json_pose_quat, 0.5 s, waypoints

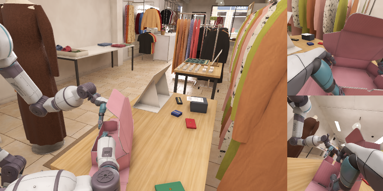R 738 -134 67, -13 72 -68, -2 69 73, 33, tips 24 21 138, 24 95 139, 8 54 93. L 733 79 71, 24 -64 -73, -96 -26 -9, 103, tips 21 9 153, 31 -111 155, 4 -117 154. Base. Camera 885 -743 581, 0 92 -38, 100 1 4
{"right": {"position": [0.738, -0.134, 0.067], "rotation": [0.055, 0.036, -0.917, -0.394], "gripper": 0.033, "thumb": [0.024, 0.021, 0.138], "index": [0.024, 0.095, 0.139], "middle": [0.008, 0.054, 0.093]}, "left": {"position": [0.733, 0.079, 0.071], "rotation": [0.190, 0.726, -0.579, 0.318], "gripper": 0.103, "thumb": [0.021, 0.009, 0.153], "index": [0.031, -0.111, 0.155], "middle": [0.004, -0.117, 0.154]}, "base": [0.000, 0.000, 0.000]}

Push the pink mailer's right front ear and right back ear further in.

{"right": {"position": [0.777, -0.190, 0.068], "rotation": [-0.097, 0.028, -0.917, -0.385], "thumb": [0.023, 0.021, 0.139]}, "left": {"position": [0.733, 0.078, 0.070], "rotation": [0.193, 0.727, -0.578, 0.317], "gripper": 0.101, "thumb": [0.022, 0.007, 0.153], "index": [0.030, -0.114, 0.155], "middle": [0.006, -0.113, 0.154]}}
